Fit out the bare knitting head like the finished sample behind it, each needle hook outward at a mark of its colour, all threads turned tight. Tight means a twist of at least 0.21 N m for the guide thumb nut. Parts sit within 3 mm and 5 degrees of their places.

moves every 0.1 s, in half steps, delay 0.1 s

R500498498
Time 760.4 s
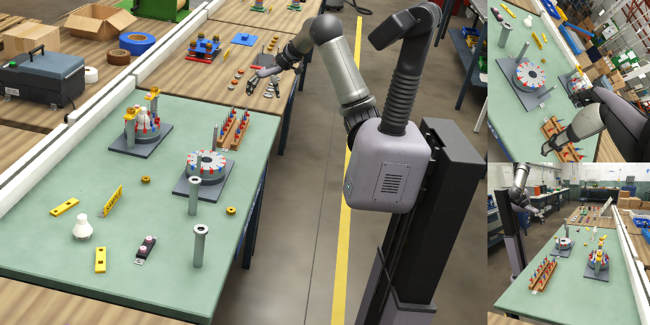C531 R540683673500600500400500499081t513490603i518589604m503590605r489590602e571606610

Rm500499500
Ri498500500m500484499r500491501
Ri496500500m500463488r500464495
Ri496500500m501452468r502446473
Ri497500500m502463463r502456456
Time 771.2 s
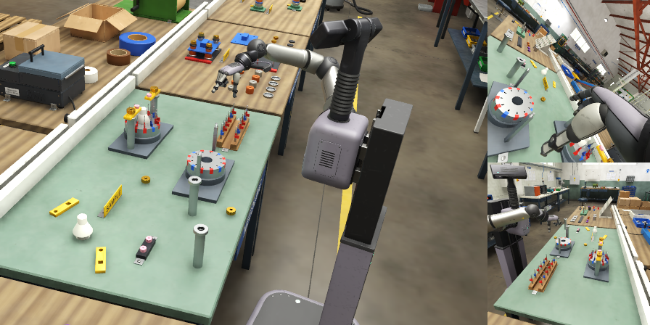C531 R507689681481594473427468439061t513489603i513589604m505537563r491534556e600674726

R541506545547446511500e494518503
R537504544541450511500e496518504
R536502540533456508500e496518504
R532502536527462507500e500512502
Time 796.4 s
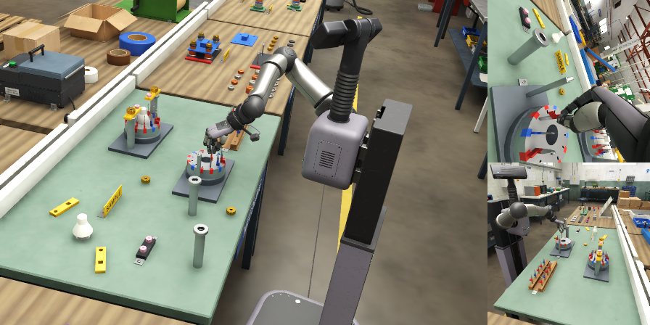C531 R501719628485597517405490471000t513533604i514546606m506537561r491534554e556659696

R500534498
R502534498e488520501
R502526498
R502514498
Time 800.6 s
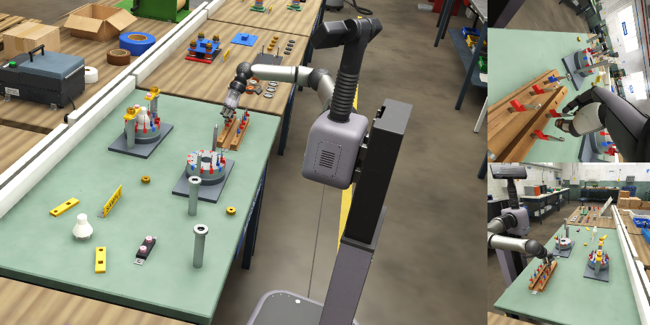C531 R512734721475597505480500402006t513526605i513552605m506537562r491534555e596686727

Rt500505500i500496500
Rt500506500i500495500
Rt500506500i500495500
Rt500506500i501494500
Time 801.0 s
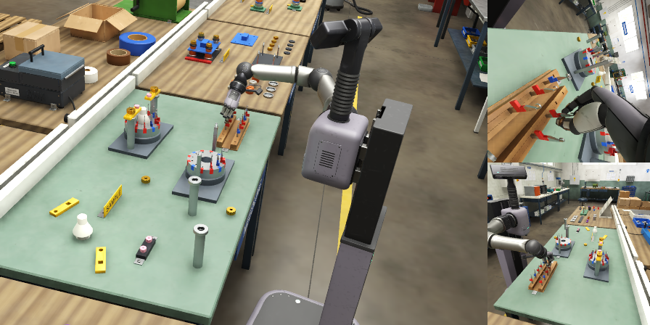C531 R512734720475597505480500402000t513531605i513549606m506537562r491534555e596686727

R500496498t500505500i501494500
R500482498t500502499i501497499
R500468498500502500500i500498499
R497458494500510500500m500500499r500500499
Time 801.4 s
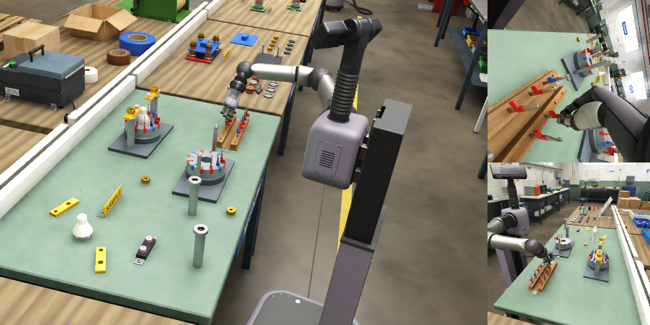C531 R512733721475597505480500402000t513532605i514545606m506537562r491534555e597686727

R492456485500522500500
R474458459498536502500e508494501
R456464429498546502500e498494500
R440470407498548502500e482484496
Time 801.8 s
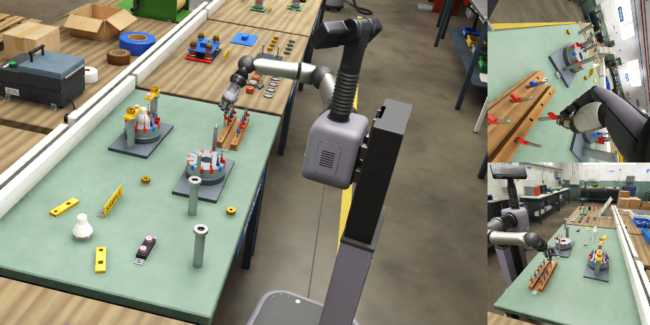C531 R509725716476597508464499407000t512531605i514544606m506537561r491534554e598684727

R433474396498544502500e463474492
R432478392498546502500e449466486
R432480390496550502500e442460481
R439480384496556504500e435448473
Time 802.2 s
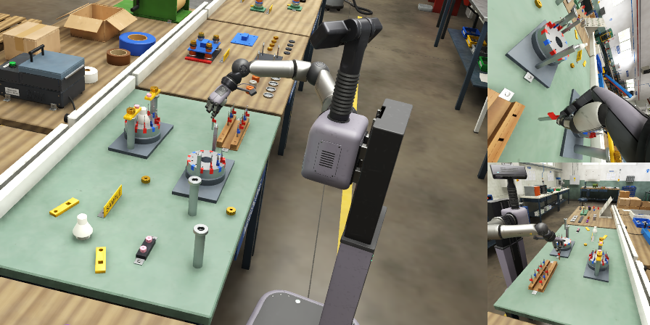C531 R497721698479597515439498421000t512531605i514544606m506537561r491534554e592680726

R447478381496558504500e432440464
R461478377498560504500e429434454
R474478374498560504500e426432441
R488478372498560504500e425434431
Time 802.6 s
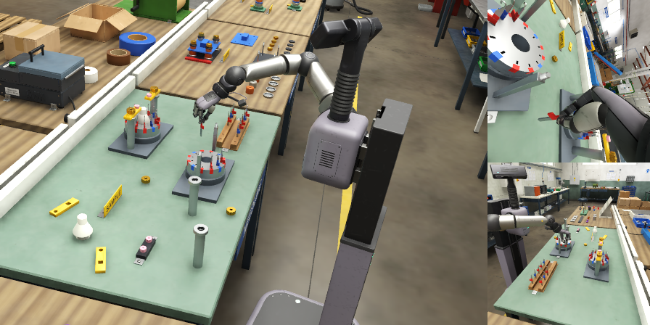C531 R488718677484597520415496448000t512531605i514544606m506537561r491534554e580670720

R500478371497560506500e424438421
R512478373497558506500e427442411
R520480373497554506500e431448402
R524484374498550504500e434454392
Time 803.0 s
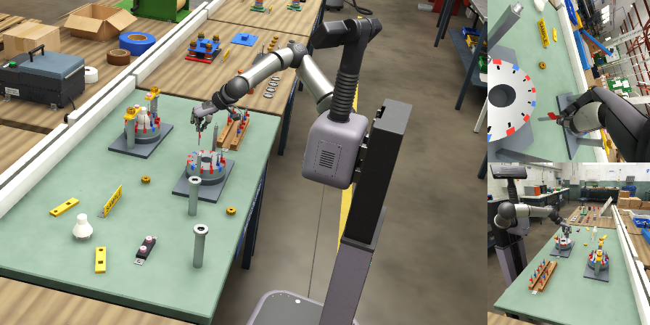C531 R488714657489596524403494478000t512531605i514544606m506537561r491534554e566658706

R526486374498546502500e439462382
R523494386500550502500e443472377
R519504405500552504500e453486382
R513518441500542502500
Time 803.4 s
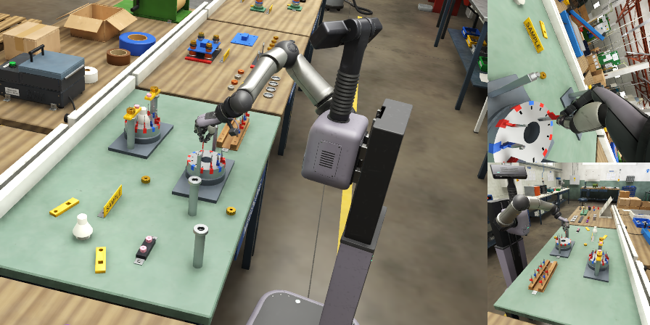C531 R493712632496596526401492513000t512531605i514544606m506537561r491534554e555650685

R507526473500526502500
R503520494
hold
R500502500
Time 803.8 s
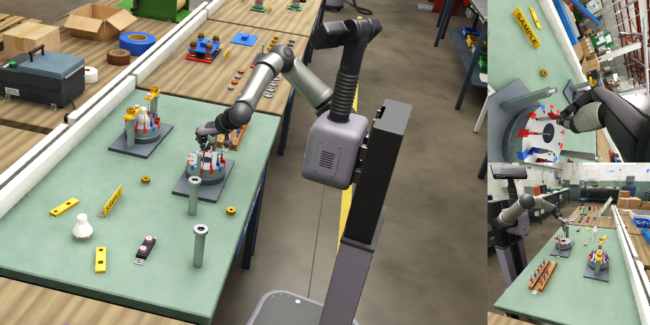C531 R494716627499596527405491529000t512531605i514544606m506537561r491534554e550651673

hold
hold
R500500502496502502500
R502502504492506503500
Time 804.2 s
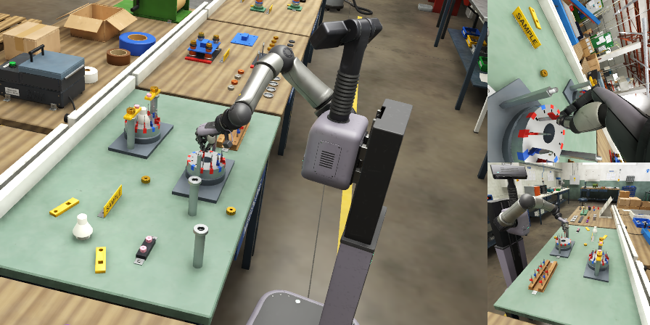C531 R494716627498596527405491529000t512531605i514544606m506537561r491534554e550651673

R502504504
R502508500496502502500
R500512498
R500516498
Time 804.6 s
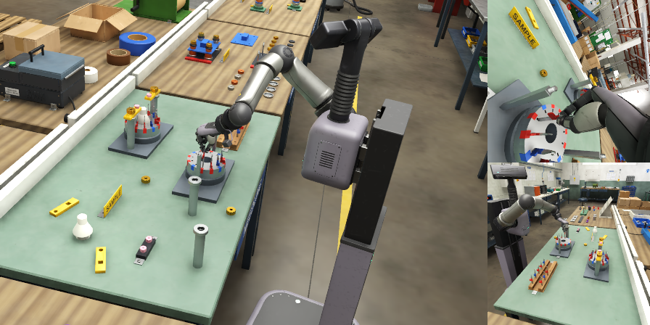C531 R494717627498597523406490531000t512531605i514544606m506537561r491534554e550651674

R500522500
R500528500
R500532498e486518498
R502534498
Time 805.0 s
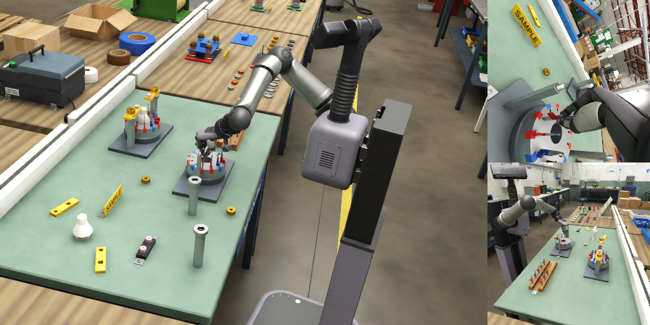C531 R494722628498597523405490531000t512531605i514544606m506537561r491534554e549652674

R502526498
R502516498
R502506498
R504500498
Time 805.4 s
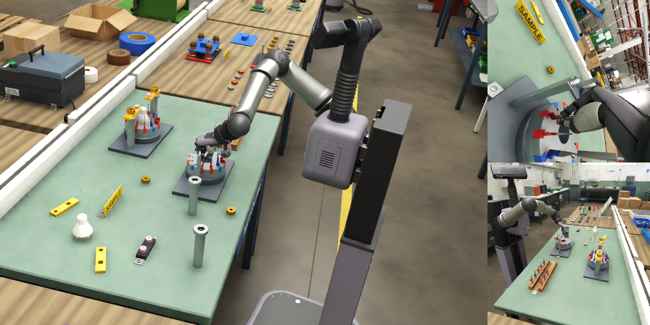C531 R494726627498597523405490531000t512531605i514544606m506537561r491534554e547655674

R506500499
R504500498
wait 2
Rt501501500
R500500500t501500500
R498500500t500498500i500502501
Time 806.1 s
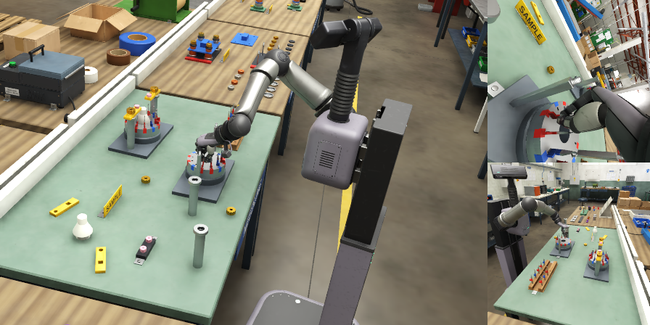C531 R495726627498597523405490531000t513532605i514544606m506537561r491534554e547655674

R498496500t500497500i500503501
R500478500t500496500i499505501
R502460500500498500500t500494500i499509500
R507452509500482498500t500497500m500500501r500500501
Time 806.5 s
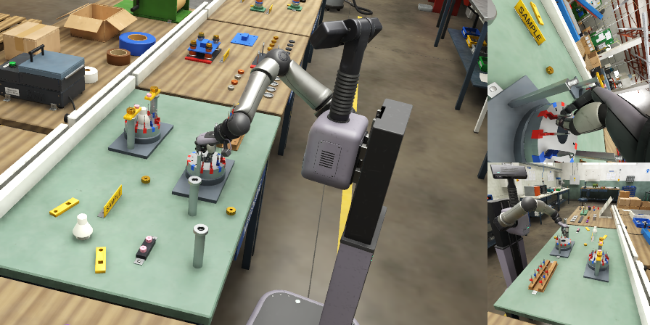C531 R494724627498597523405490531001t513528605i514547606m506537561r491534554e547654674

R517456524500462498500i499505499e539482567
R536470556500448496500i500502499e558490607
R557484585502442496500e583500636
R569498602502442496500e604516647
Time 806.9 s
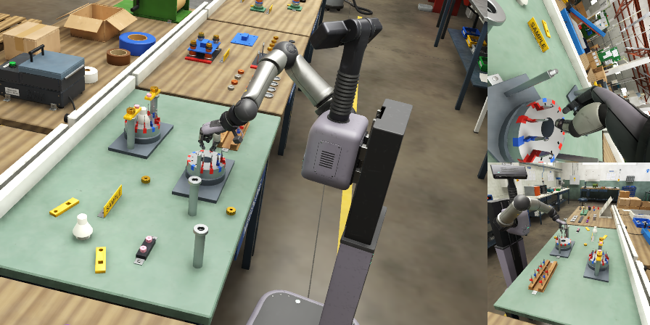C531 R498717634494597522401492508006t513526605i513552605m506537562r491534555e554651684

R572506609502444496500e623534645
R570508611502442496500e640554636
R564510614502436496500
R558510615502434496500
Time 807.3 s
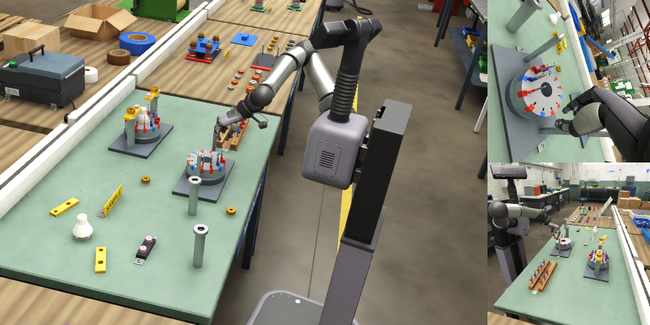C531 R511718654488597520405494471006t513526605i513552605m506537562r491534555e575656711

R547510616504434498500
R537508615504434498500
R529508616504436498500
R523508619504440500500
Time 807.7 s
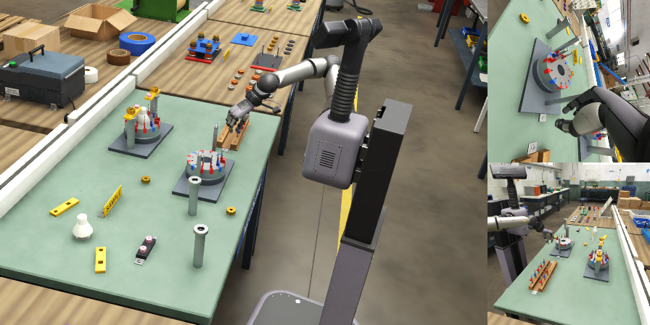C531 R519720676482597515425496434006t513526605i513552605m506537562r491534555e602672725

R518510623504444500500
R516514623506442501500
R515520616506438501500
R512530588506440501500
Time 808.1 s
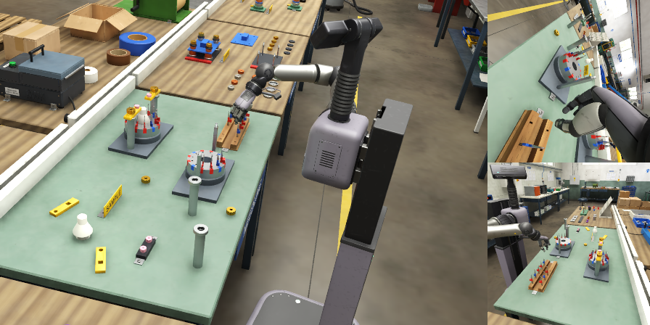C531 R522723698477597510453498412006t513526605i513552605m506537562r491534555e613682727

R506542551504450500500
R502548520504468500500
R499550506
R500538500
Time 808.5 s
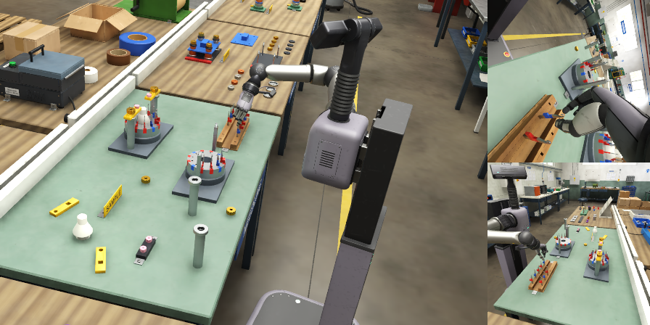C531 R523730708475597505479499402006t513526605i513552605m506537562r491534555e610683727

hold
hold
hold
hold
R500500498
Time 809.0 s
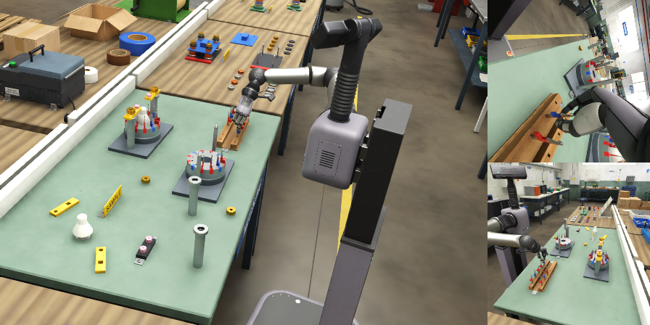C531 R523734708475597505479500402006t513526605i513552605m506537562r491534555e609683727

Rt500506500i500495500
hold
Rt500506500i500495500
Rt500506500i501495500
Rt500505500i501495500
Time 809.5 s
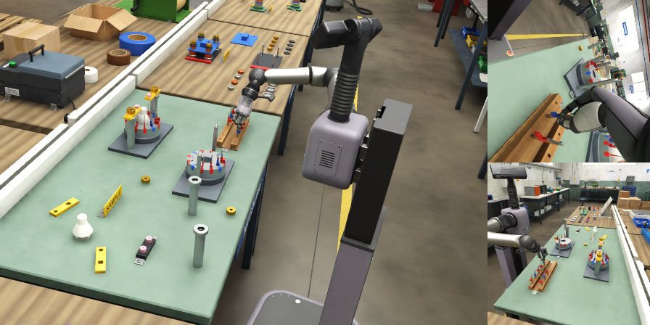C531 R524734708475597505479500402000t513532605i513548606m506537562r491534555e610683728

Rt500505500i501495500
R500494498t500502499i500498499
R500480498m500500499
R498464498500502500500i500499499r500500499
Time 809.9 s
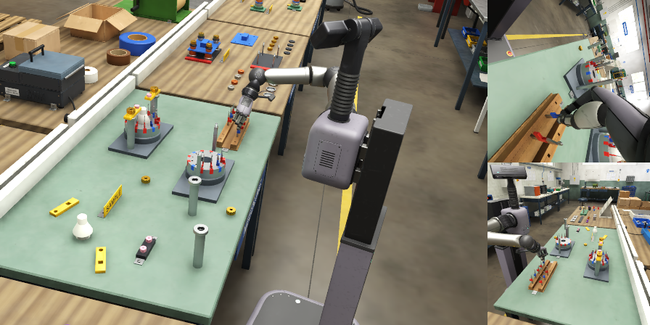C531 R524734708475597505479500402000t512533606i514545606m506537562r491534555e610683727

R498452496500512500500
R498450486498526500500
R494448467498548500500
R488450444498562500500
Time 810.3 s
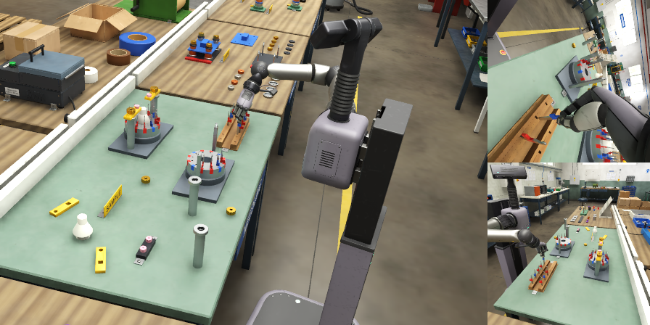C531 R523726707475597507469499405000t512532605i514544606m506537561r491534554e611682727

R484454414498570502500e512494497
R478460393498570502500e488482499
R475466378498570502500
R472472376496570504500
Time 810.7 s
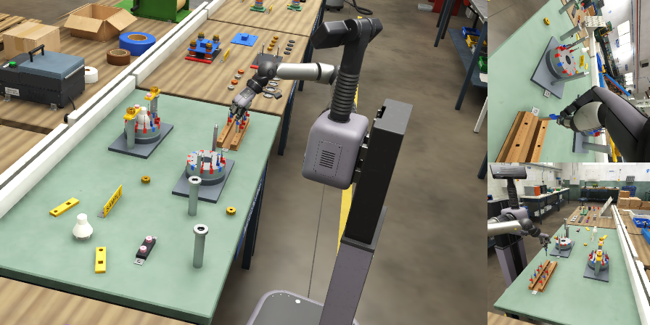C531 R520718692480597517432499426000t512532605i514544606m506537561r491534554e613681727

R465476377496572504500
R461478383496574504500
R454478386497576506500e363388428
R448478388497578506500e354396401
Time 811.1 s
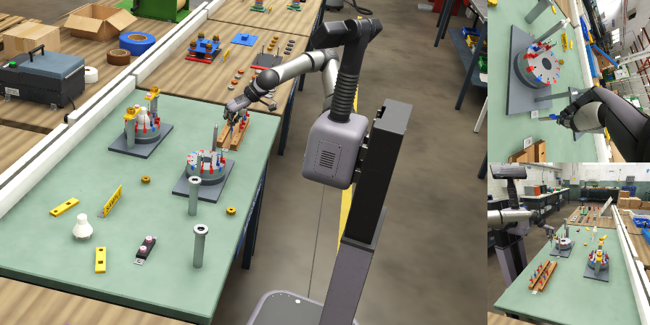C531 R514714670488597523407498463000t512532605i514544606m506537561r491534554e597665722

R440478391497578506500e353412377
R434480392497576506500e363432358
R429480393499572506500e378454347
R427484395500568504500e393478343
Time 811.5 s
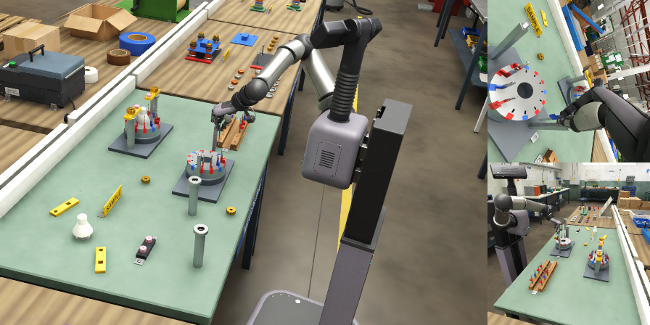C531 R503710651498597526401494511000t512532605i514544606m506537561r491534554e571648701

R429492401500568504500e405500342
R435504412502570504500e420520350
R451520432502572504500e434536368
R469532454502564504500e449544396
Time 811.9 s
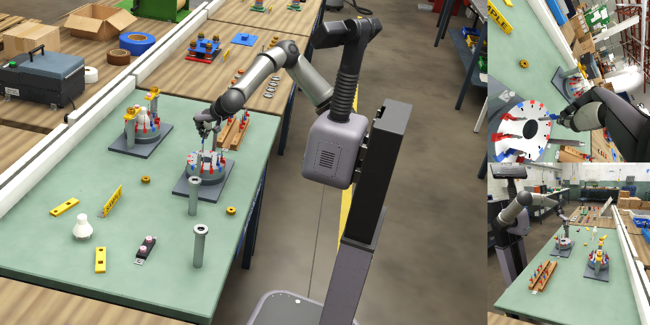C531 R491709634507596525416493553000t512532605i514544606m506537561r491534554e553646673

R484538478502544502500
R495534493500524502500
R500520500
R500508500500502502500
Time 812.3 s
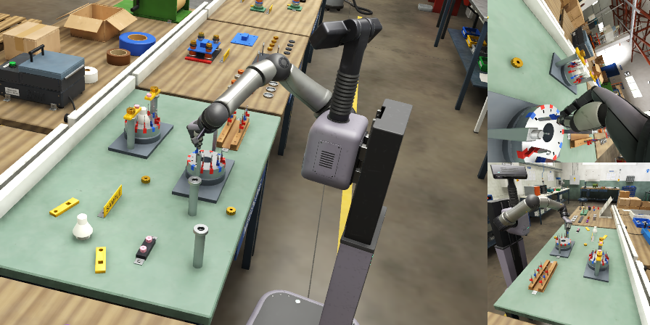C531 R488715630513596523433491573000t512532605i514544606m506537561r491534554e546653659

hold
hold
R502498500
hold
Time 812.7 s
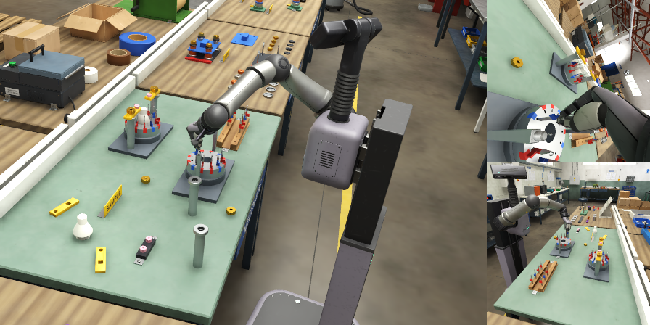C531 R488716630512597523433491574000t512532605i514544606m506537561r491534554e545654658

hold
hold
R500500500502500500500
R500502500504502502500
R500504500
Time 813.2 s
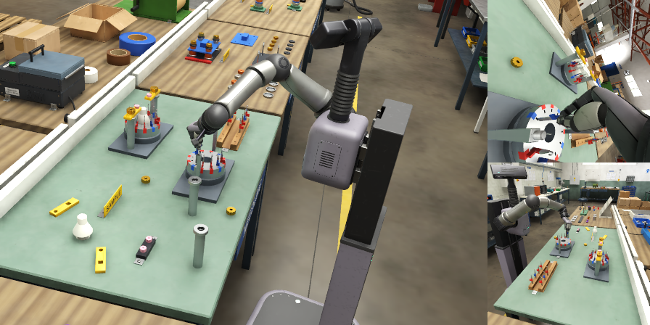C531 R488716630512596523433491573000t512532605i514544606m506537561r491534554e546653658

R502506498
R502510500
R502516500
R500522500
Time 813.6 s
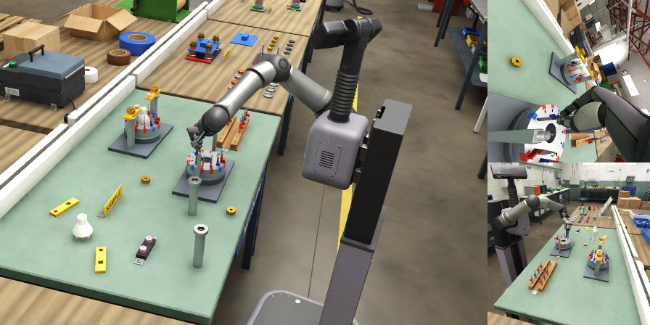C531 R488717630511596525434489574000t512532605i514545606m506537561r491534554e545654658

R500528498
R500534498
R502534498
R502526500
